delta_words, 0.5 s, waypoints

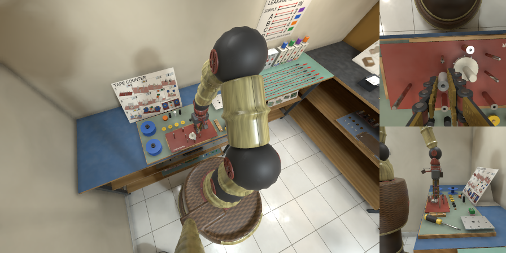R 60 836 447, 0 100 -1, -93 0 -38, 16. Camera 1728, 0 87 49, 100 0 0

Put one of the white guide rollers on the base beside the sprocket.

R down 17 tipaway 0 close 6
